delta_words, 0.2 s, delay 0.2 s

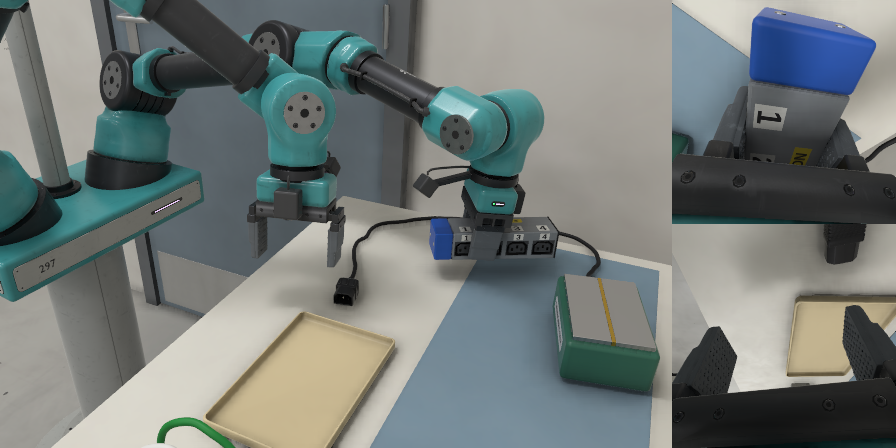R -55 407 693, -4 99 -17, 97 0 -24, 94. L 212 447 782, -9 100 -1, -2 1 100, 50. Camera 498, 0 47 88, 100 0 0

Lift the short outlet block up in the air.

R right 0 L right 1 up 1 away 6 cw 30 tipright 1 close 19
